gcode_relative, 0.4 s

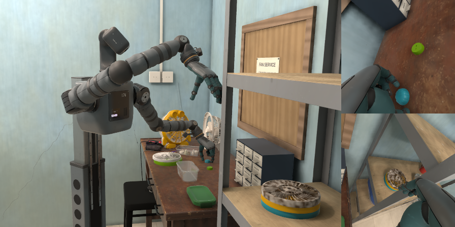R 513 41 1201, 0 0 -100, 100 0 0, 96, tips 15 -12 123, 21 106 124, 4 106 125, -13 107 122, -28 104 102. L 219 622 765, 1 14 -99, -100 8 0, 31, tips 15 -15 124, 15 -78 125, 6 -43 74, -10 -40 66, -21 -39 60. Camera 1054 -960 1328, -56 81 -16, 82 57 1

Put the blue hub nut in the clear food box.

T1 G91 G1 X0.1 Y0.3 Z-0.1
T2 G91 G1 X0.0 Y0.0 Z0.0 A0.0 B0.0 C0.0 S9.7
T2 M100 (thumb) 0.1 -9.0 -0.3
T2 M100 (index) -0.2 10.5 -0.3
